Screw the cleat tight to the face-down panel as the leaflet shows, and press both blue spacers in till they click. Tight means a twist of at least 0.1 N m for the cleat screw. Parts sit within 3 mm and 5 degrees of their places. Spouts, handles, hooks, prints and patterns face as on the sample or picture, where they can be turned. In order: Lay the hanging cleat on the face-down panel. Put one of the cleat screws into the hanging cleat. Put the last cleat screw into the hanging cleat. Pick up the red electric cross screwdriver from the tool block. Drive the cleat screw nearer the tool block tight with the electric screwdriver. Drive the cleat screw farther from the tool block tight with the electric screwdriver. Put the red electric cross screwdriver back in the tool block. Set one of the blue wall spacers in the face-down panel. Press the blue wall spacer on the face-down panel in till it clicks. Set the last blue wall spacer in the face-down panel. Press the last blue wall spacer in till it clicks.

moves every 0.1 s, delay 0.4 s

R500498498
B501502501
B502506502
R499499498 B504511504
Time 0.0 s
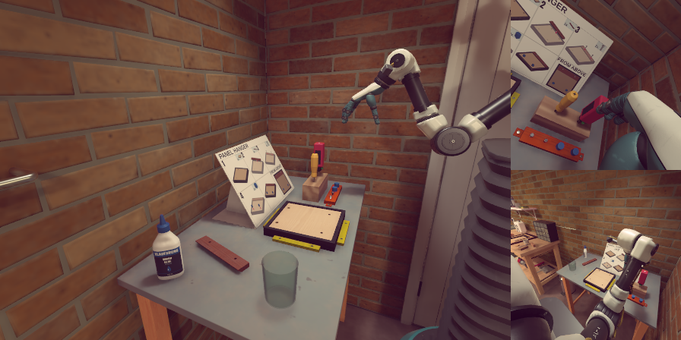C518 R599530484500600501419500559096t515488623i521606624m504606625r487607622l472604602e661545452

B506517507
B508524510
B509529511
B511534513
B513539516
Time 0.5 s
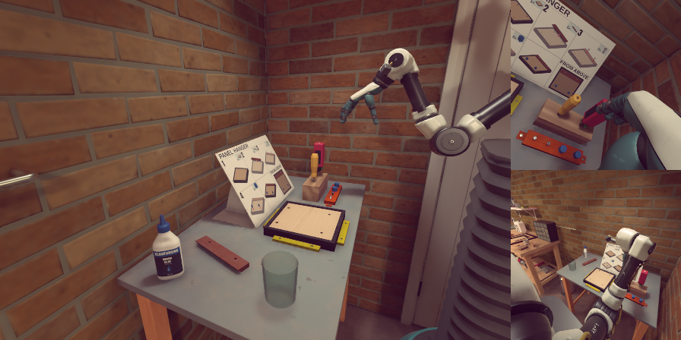C518 R594529481500600500419500558096t515488623i521606624m504606625r487607622l472604602e656545448

B514543517
B515547519
B517552521
B518556522
B519559523
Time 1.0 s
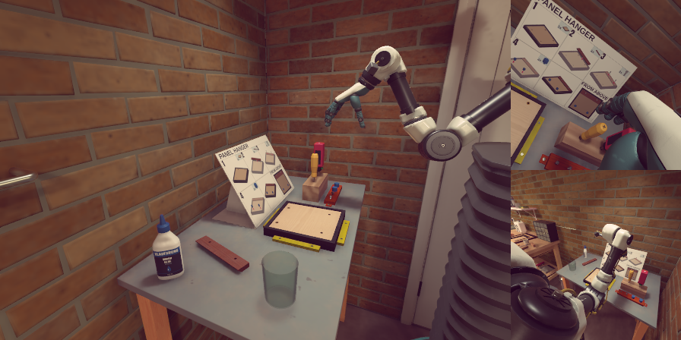C518 R573530463500600500416500554096t515488623i521606624m504606625r487607622l472604602e637545434

B519562525
B520564525
B521566526
B521567527
B521568527
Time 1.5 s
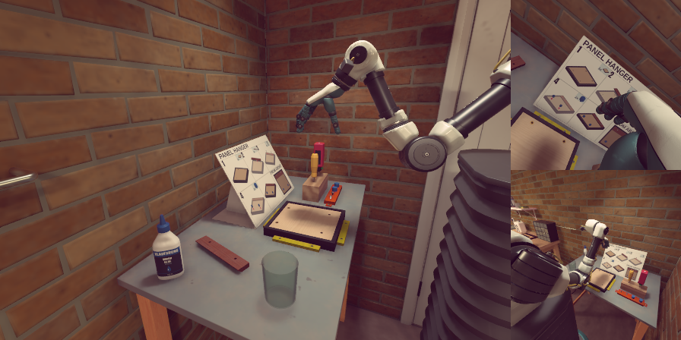C518 R541530432500600501411500546096t515488623i521606624m504606625r487607622l472604602e608545409

B522569527
B522569527
B522568527
B521568527
B521566526
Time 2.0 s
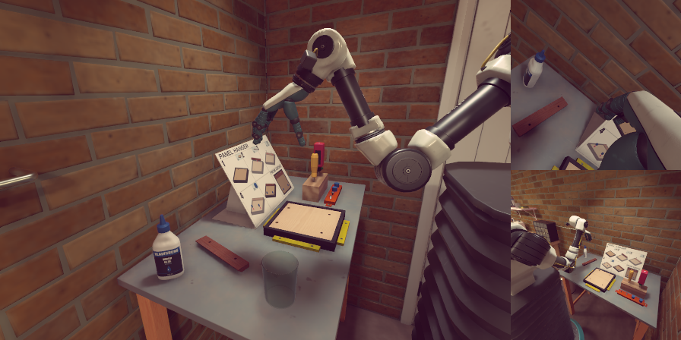C518 R507529393500600501407500537096t515488623i521606624m504606625r487607622l472604602e576545377

B520564525
B519561525
B518558524
B518555522
B517551520
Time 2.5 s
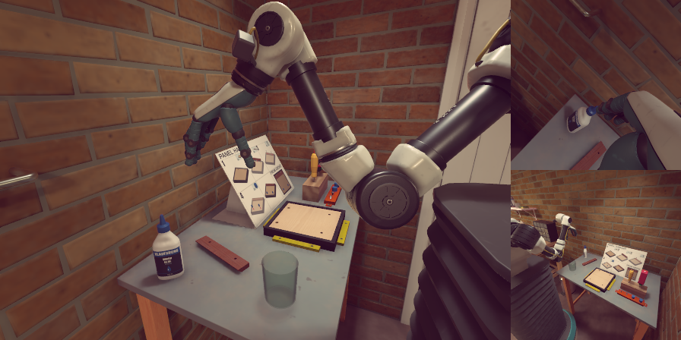C518 R475530346500600501404500526096t515488623i521606624m504606625r487607622l472604602e548545342

B515548519
B514543517
B513538515
B511533513
B509528511
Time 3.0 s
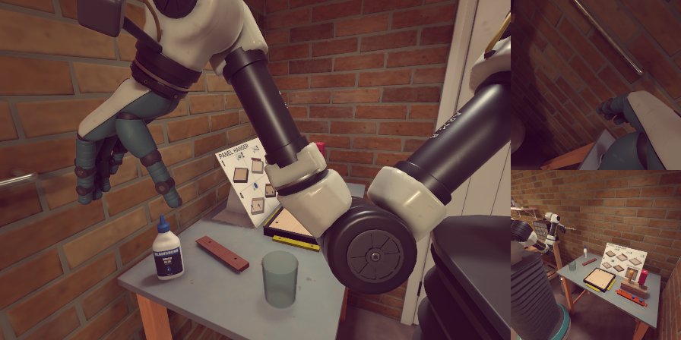C518 R457530314500600501402500519096t515488623i521606624m504606625r487607622l472604602e528545312

B507522509
B505516507
B504511504
hold
hold
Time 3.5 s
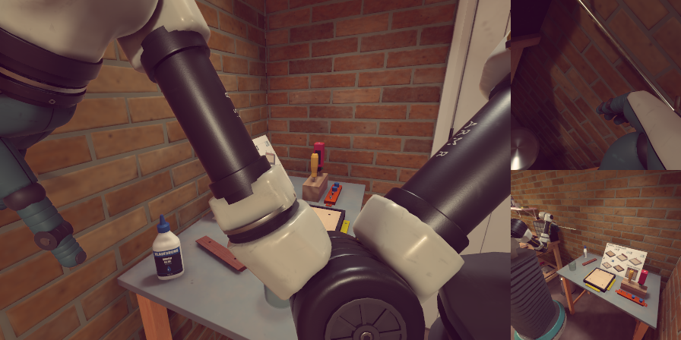C518 R447530292500600501401500514096t515488623i521606624m504606625r487607622l472604602e518545293

hold
hold
hold
hold
hold
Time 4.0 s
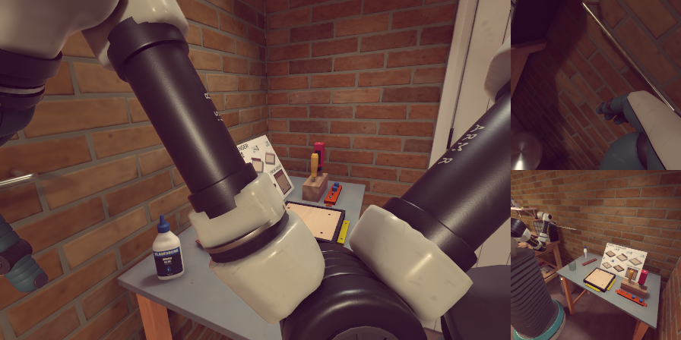C518 R446529289500600501401500514096t515488623i521606624m504606625r487607622l472604602e516545290

R501499499
R501500502501501500500
R501502505502501499500
R501505508503502499500
R501507512505503498500
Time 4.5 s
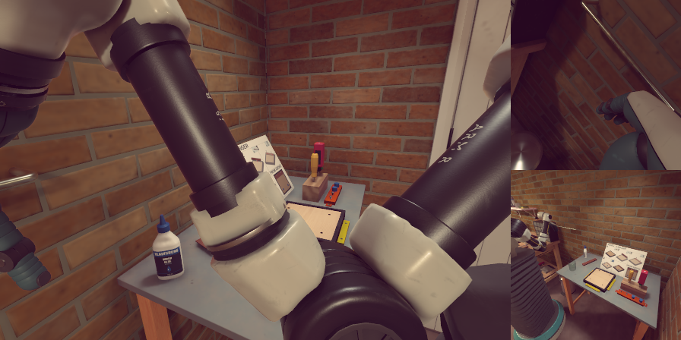C518 R446530289500600501401500514096t515488623i521606624m504606625r487607622l472604602e516545290

R501509516507503497500
R501511520508504497500
R502514525509505496500
R503516529511506495500
R505517533512506494500
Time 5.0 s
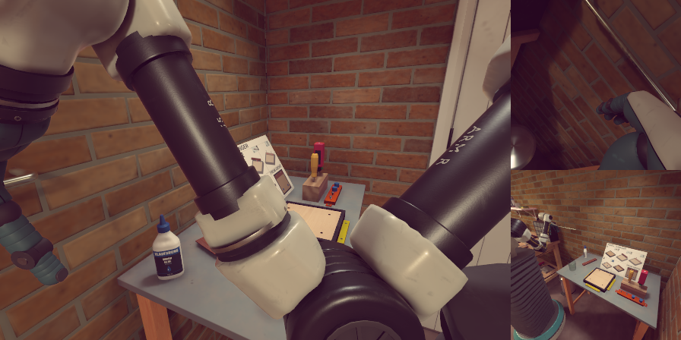C518 R446534296503600509402502518096t515488623i521606624m504606625r487607622l472604602e517546292

R507518536514506494500
R509518541515507493500
R512518545517508491500
R515517548518508490500
R519516550520508488500
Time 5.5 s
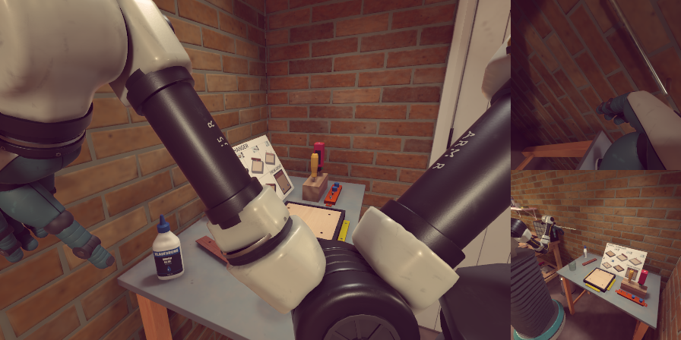C518 R447541311513596525404505528096t515488623i521606624m504606625r487607622l472604602e520550297

R523513553521508487500
R527510555522508485500
R531507556523508484500
R534502557524509482500
R538497556525509480500
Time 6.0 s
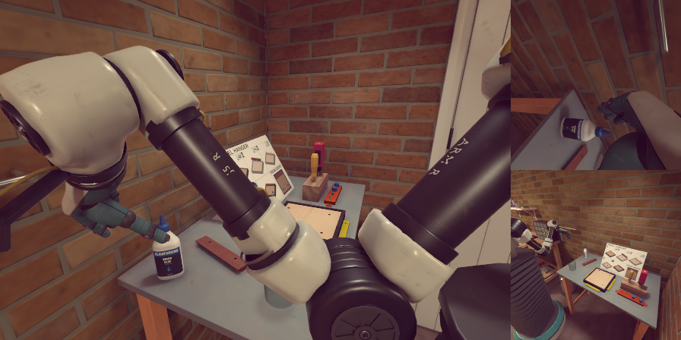C518 R455550337534580550410510543096t515488623i521606624m504606625r487607622l472604602e525554305

R540491554526509479500
R542484550527510477500
R544477547528511475500
R544471542528511473500
R543466536528512471500
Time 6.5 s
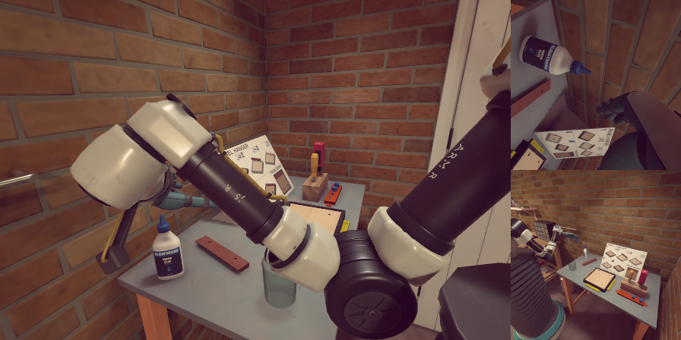C518 R475549370564533569424514563096t515488623i521606624m504606625r487607622l472604602e534559315

R540460529528513470500
R537455521529514470500
R530452512530514470500
R521450503532511470500
R508450493534505471500
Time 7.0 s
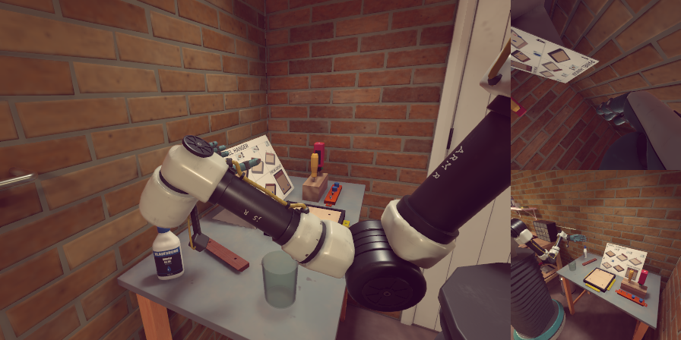C518 R494533388578473557443510582096t515488623i521606624m504606625r487607622l472604602e545561327

R495451482537499471500
R484457472537495470500
R474466464535494467500
R467476459532495464500
R462486457528498464500
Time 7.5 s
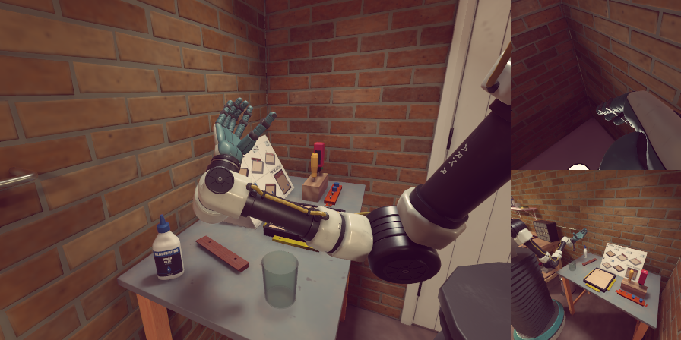C518 R501506387556418513454482587096t515488623i521606624m504606625r487607622l472604602e559561338

R460495458525502466500
R459503459523506467500
R461510462523508468500
R463517465523509469500
R467522469524510470500
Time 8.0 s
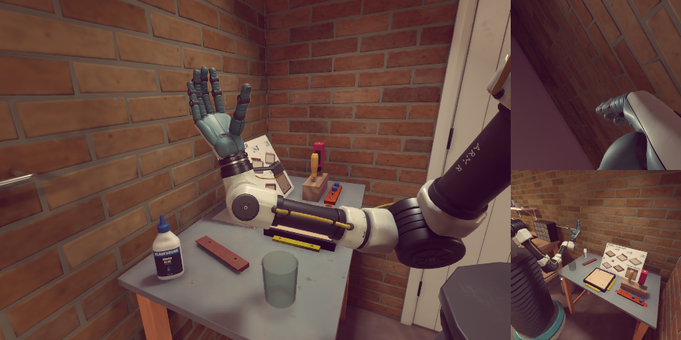C518 R483496366504406465435471570096t515488623i521606624m504606625r487607622l472604602e571560342

R471528474524511471500
R474532478524512471500
R478536483524513472500
R483537489524513473500
R488539495524513474500
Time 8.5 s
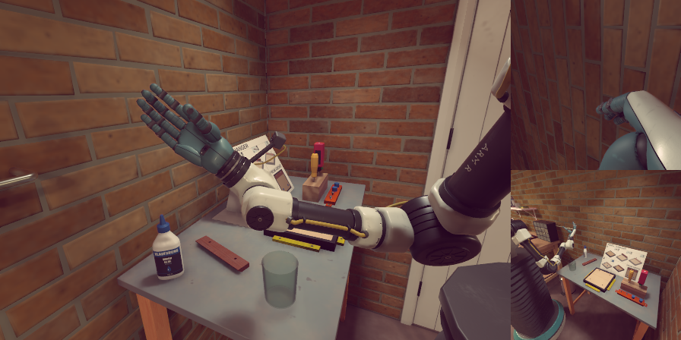C518 R463508347450445434434476571096t515488623i521606624m504606625r487607622l472604602e577559343

R493539500524514475500
R497537505524515476500
R502535510523515477500
R507532514522515478500
R511529517521515479500
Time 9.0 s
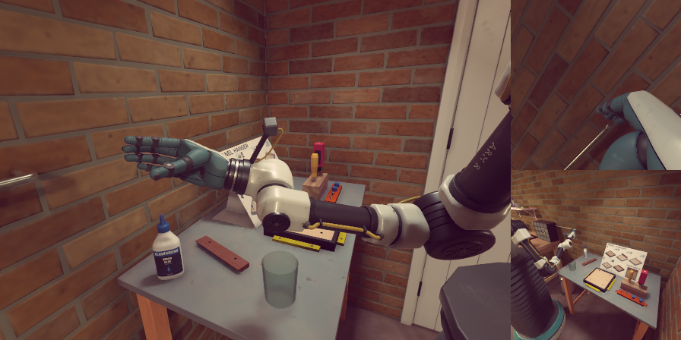C518 R456528344423496436439474575096t515488623i521606624m504606625r487607622l472604602e583558345

R514524519520515480500
R518521521520515481500
R521517522519515482500
R523513523518515483500
R525510522516515484500
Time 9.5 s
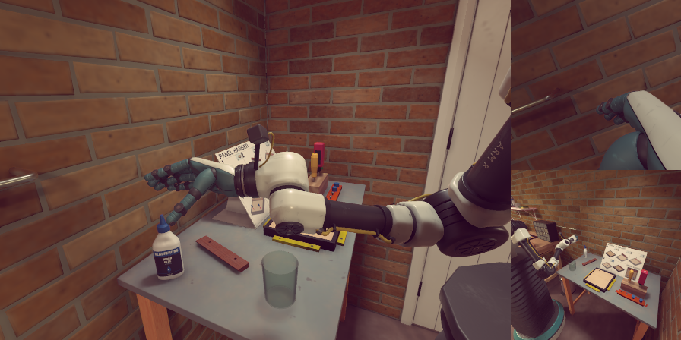C518 R460547355419550470449464578096t515488623i521606624m504606625r487607622l472604602e588557345

R526507521515515485500
R527504520514515486500
R528500519514514487500
R528498517513514488500
R528497515511513489500
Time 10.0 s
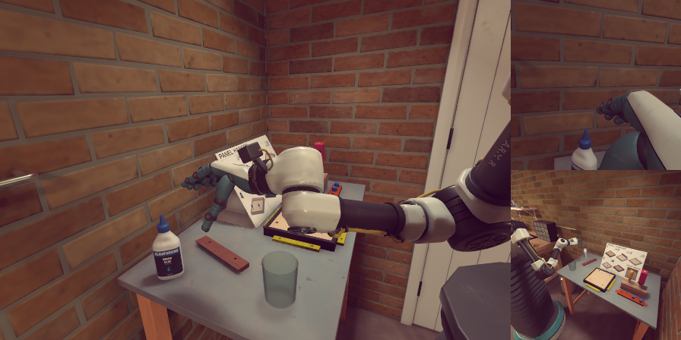C518 R472554367431573505457454578096t515488623i521606624m504606625r487607622l472604602e592556346

R527496513510513490500
R525494511509512491500
R524494509509511491500
R523494508508510492500
R521493507507510493500
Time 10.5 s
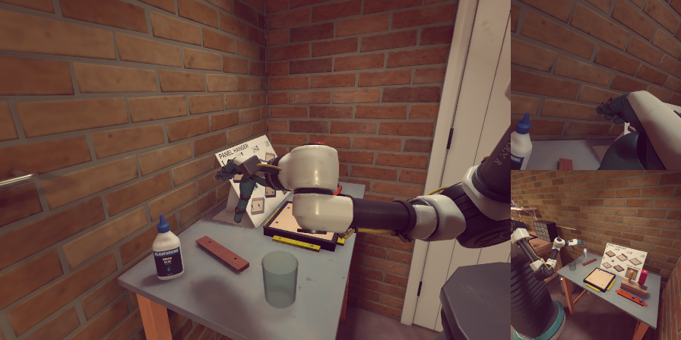C518 R487554378451580535465445576096t515488623i521606624m504606625r487607622l472604602e595554347

R519493505506509495500
R517494503505508495500
R515494502504507496500
R512495502503506496500
R510495501503505497500
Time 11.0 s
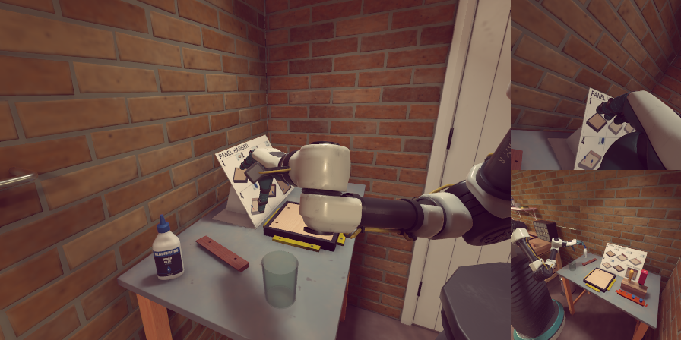C518 R500551383469579553472439574096t515488623i521606624m504606625r487607622l472604602e597553347

R508496500502504498500
R505497499
R502498499501501499500
hold
hold
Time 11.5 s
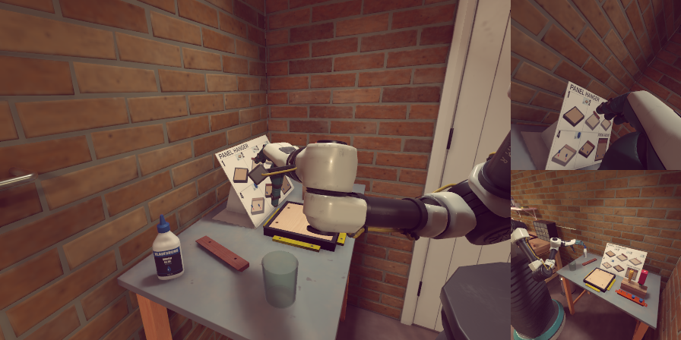C518 R507549385478577560475436573096t515488623i521606624m504606625r487607622l472604602e598553347

R498499499
hold
hold
Rr500498500
Ri501500500m501500500r500475500l501490505
Ri502500500m502500500r501445484l504460505
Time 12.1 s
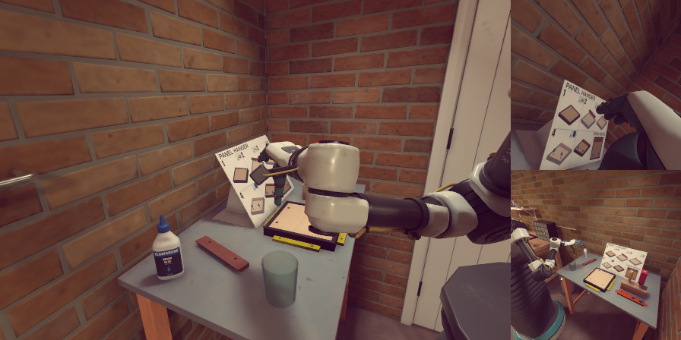C518 R507549385479577561476436573096t515488623i521606624m504606625r487607622l472604602e599553347

Ri502500500r502441458l507438483
Rr502463446l506449456
Rr501488463l503477457
Rl500498474
Rr500501497l500500494
R498500499500501500500t500506501i501491501m500493500r500501499l500501496
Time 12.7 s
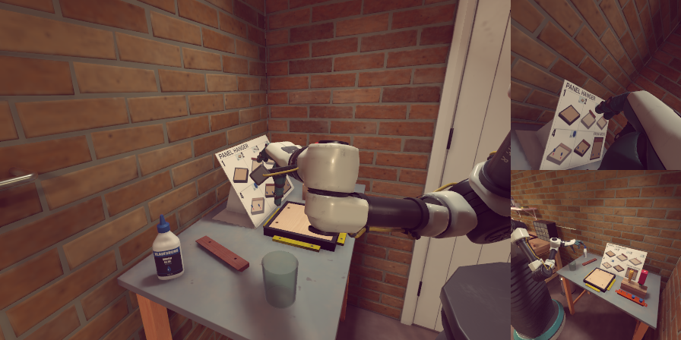C518 R507549385479577561476436573096t515488623i523606624m506606625r489540574l479538576e599553347

R494504501498504501500t500512501i500485501m500488500
R490510503495508503500t500514501i500486500m500488500
R485516506492511504500t500513500i500489500m500488500
R482520507491514505500t500512500i500495500m500488500
R481521508490515506500t500506500i500494500m500494500
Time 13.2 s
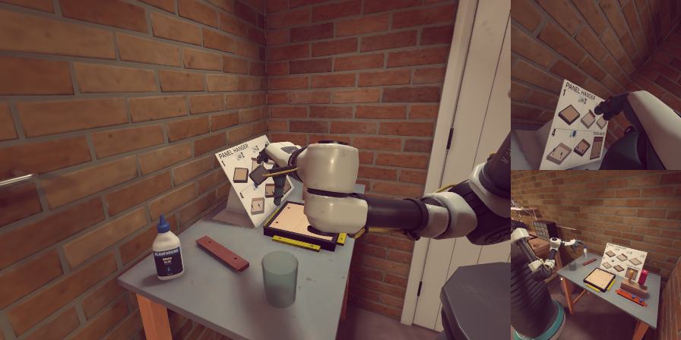C518 R507549386480577560477436574089t515494624i524596626m506600625r490541567l478539560e597555345

R481521508490515506500t500505500m500495500
R482521508490515506500t500503500i500498500m500499500r500500499
R483522508490515506500t500510499i500496500m500495499r500500498l501500498
R483521508490515506500t500503500i500497500m500498500r500500499l501500500
R483520508490515506500t500498500i501500500r500500501
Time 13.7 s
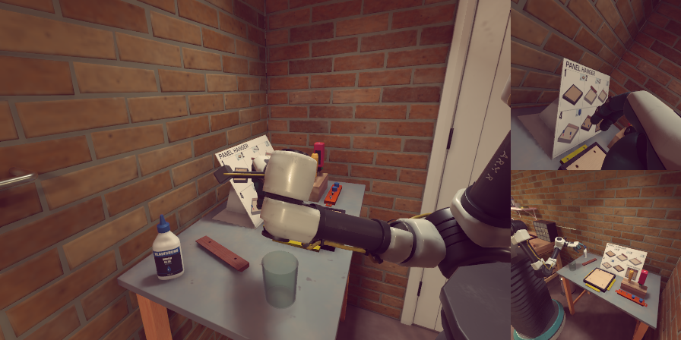C518 R499560389486585551501448586060t515509624i523583625m506585625r490541567l478539560e579563335

R483521508490515506500i500502500
R483521508490515506500t500497500
R483521508490515506500
R483521509490515506500
R483521509490515506500
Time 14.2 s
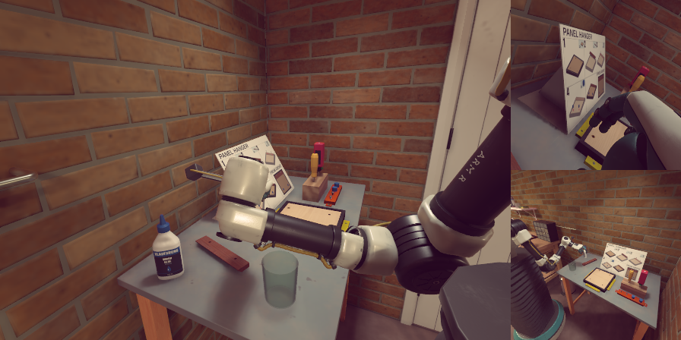C518 R489573393489592537531467589055t515512624i524582625m506582625r490541566l479539559e561563333

R483521508490515506500
R484521508490515506500
R484523508491514506500
R487528507492512505500
R491533505494509504500
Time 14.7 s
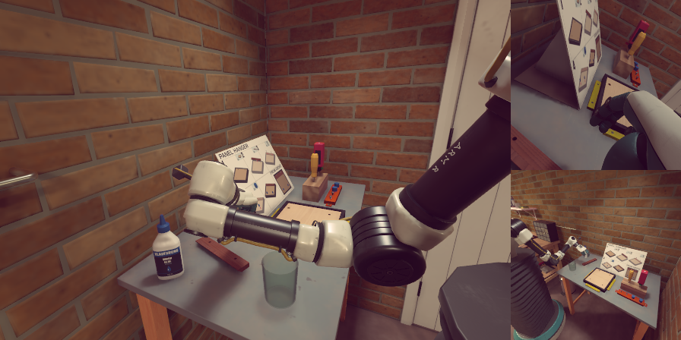C518 R481583397488596525554485583056t515511624i523582625m506582625r490541566l479539560e546559335

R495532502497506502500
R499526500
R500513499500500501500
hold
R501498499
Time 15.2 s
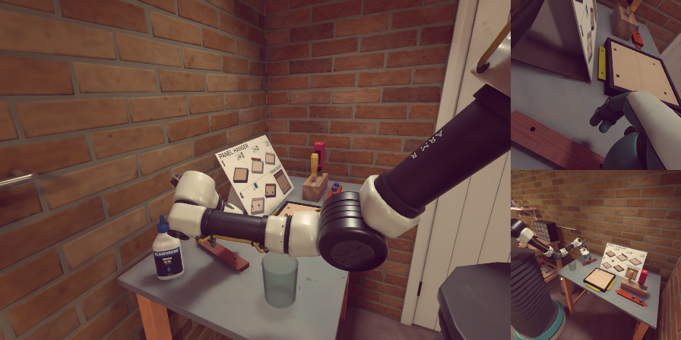C518 R475599400486598515570499572056t515511624i523582625m506582625r490541566l479539560e535553335

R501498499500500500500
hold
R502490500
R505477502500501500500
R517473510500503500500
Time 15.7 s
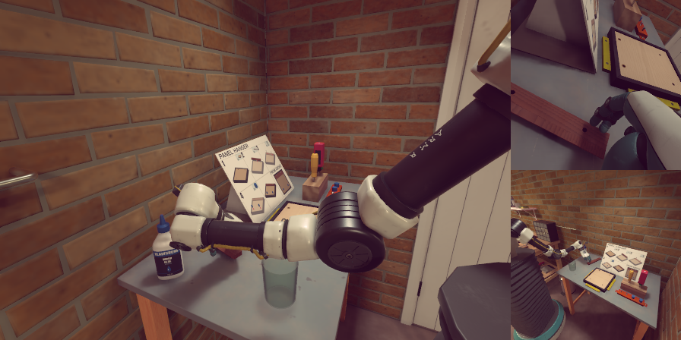C518 R475603400485598515570500572056t515511624i523582625m506582625r490541566l479539560e535553335

R534479520500506500500
R546487529500508500500
R550490533500510500500
R550492533500510500500
R550492532500509500500
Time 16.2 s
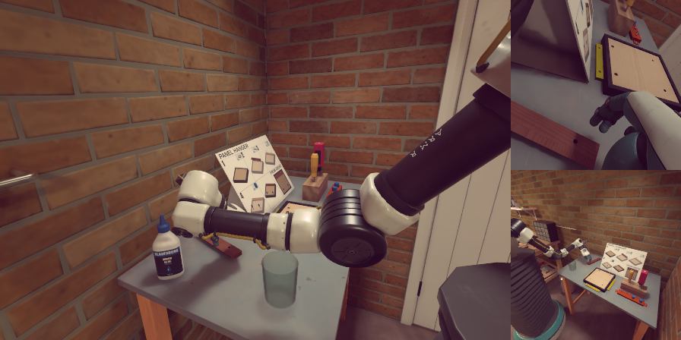C518 R481595404485598515573500569056t515511624i523582625m506582625r490541566l479539560e540554340

R549492531500509500500
R549492531500509499500
R549492532500510499500
R549492532500510500500
R543492528500508500500
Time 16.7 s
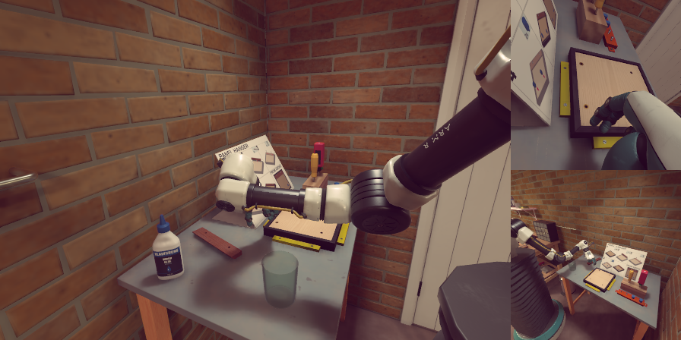C518 R505592422488598517583501556056t515511624i523582625m506582625r490541566l479539560e560549357

R534494521500506500500
R522495513500504500500
hold
hold
hold
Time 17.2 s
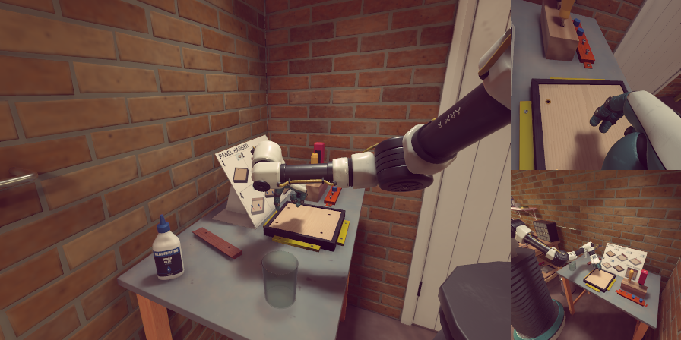C518 R527589438491598519590500543056t515511624i523582625m506582625r490541566l479539560e575536371

hold
hold
hold
R501498498
R501497498
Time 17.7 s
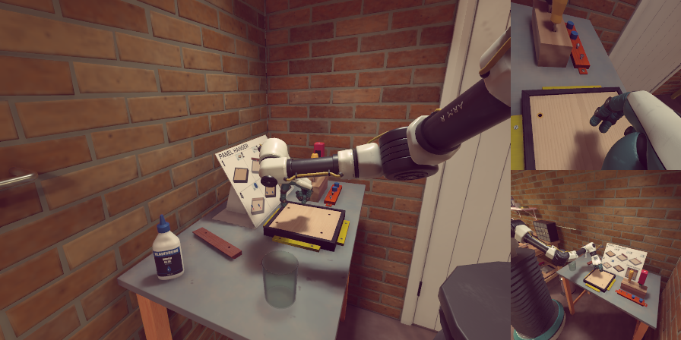C518 R530589439491598519591500542056t515511624i523582625m506582625r490541566l479539560e577533372

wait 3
B500500501
B499500510
B499500526
B498501542
B497501554
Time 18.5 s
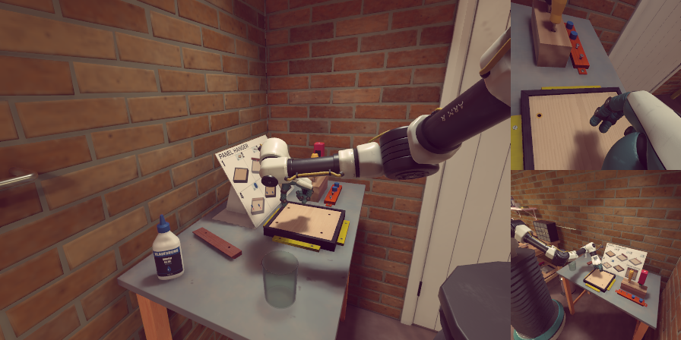C518 R530589439491598519591500542056t515511624i523582625m506582625r490541566l479539560e577533373

B497501562
B497501566
B497502564
B497501557
B498501546
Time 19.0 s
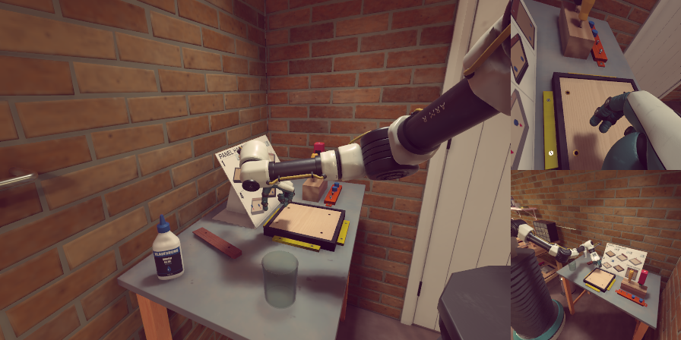C518 R506589431488598517584500554056t515511624i523582625m506582625r490541566l479539560e560533372

B498501531
B499500515
R501498499500500500500
hold
hold
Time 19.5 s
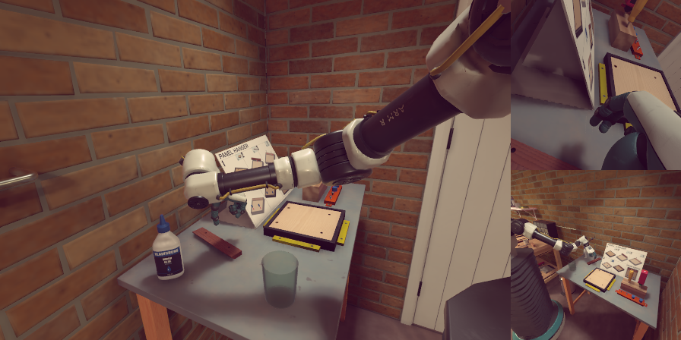C518 R472589413485598515571500571056t515511624i523582625m506582625r490541566l479539560e539533367

hold
R500506499
R499515500
R499522500
R499523500
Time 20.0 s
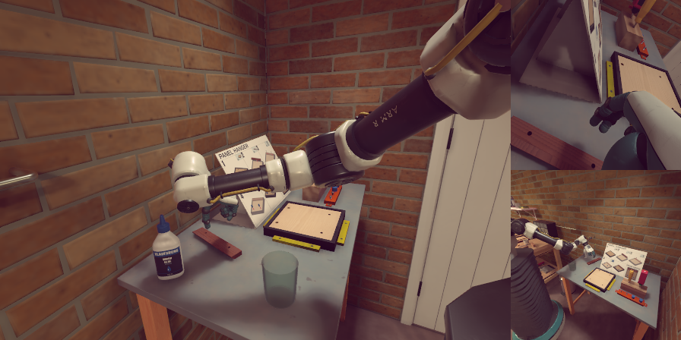C518 R470589412485598514570500572056t515511624i523582625m506582625r490541566l479539560e538533367

R500521499
R501517499
R501509499
hold
hold
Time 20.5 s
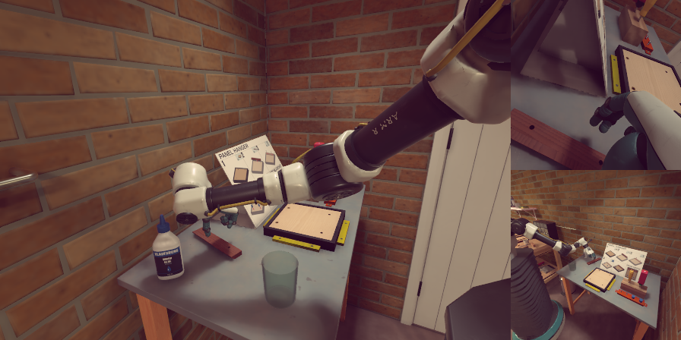C518 R470598412485598514570500572056t515511624i523582625m506582625r490541566l479539560e535540360

hold
hold
hold
R500497499
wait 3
R501505499
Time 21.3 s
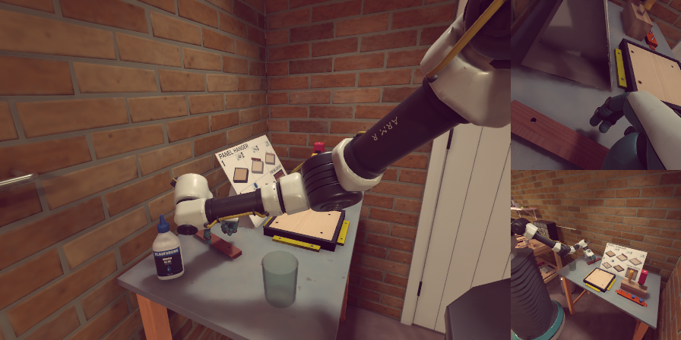C518 R470602412485598514570500572056t515511624i523582625m506582625r490541566l479539560e535542358

R501513499
R501516499
R501513499
R500507499
hold
hold
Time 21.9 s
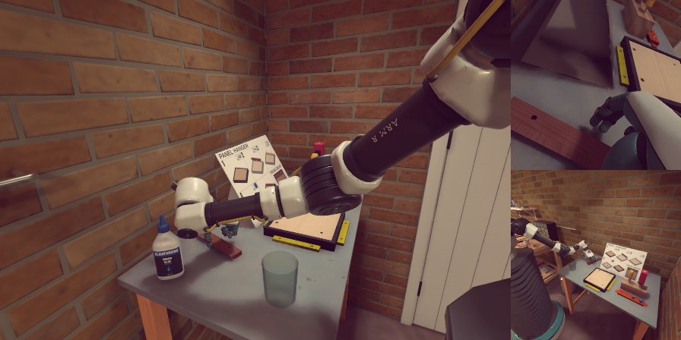C518 R470606413485598514570500572056t515511624i523582625m506582625r490541566l479539560e533544356

hold
Rt500506500i500494500m501494500
Rt500513500i500488500m501488500
R501498499i500488500m500488500
Rt500511500i500488500m500488500
Rt500499500i500499500m500499500
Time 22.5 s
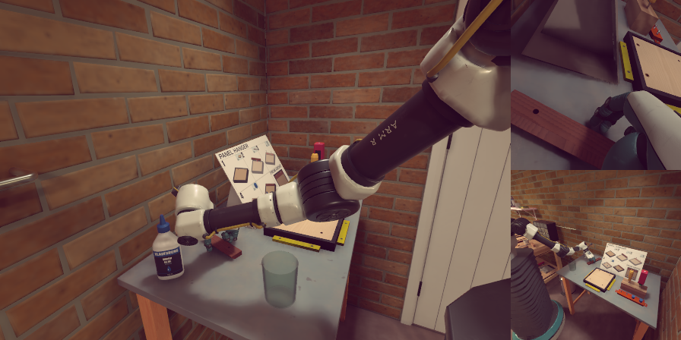C518 R470608413485598514570500572050t515514624i523579625m506579625r490541566l479539560e532545354

Rt501508498i500498499m500498498r500500498l500500499
Rt501517496i499495498m499495497r500500497l500500497
Rt502521495i499492498m499492497
Rt501518496i499491498m499491497r500500497l501501497
Rt502519496i499489498m500489497r500500497
Rl501501498
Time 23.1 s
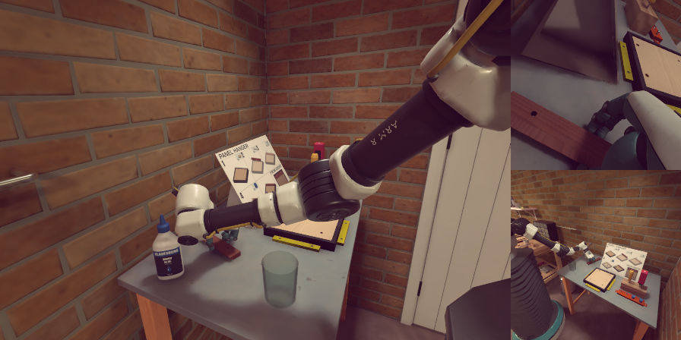C518 R470608413485598514570500572036t515520624i524572625m507572625r490541565l479539559e532545354

Rr500500497l500500498
hold
Rt501521495r500501497l500500498
R501491499
R501477499r500501498l500501498
